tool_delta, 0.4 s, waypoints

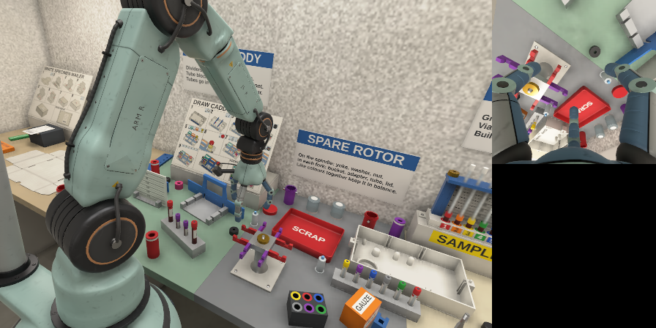R 41 468 671, 1 100 -1, 37 0 93, 105, tips 0 -64 147, 52 30 147, -50 29 147. Base. Camera 1474, 4 44 90, 100 -8 0

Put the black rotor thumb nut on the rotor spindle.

R548538560499501493469t500513500i484491500m517490500
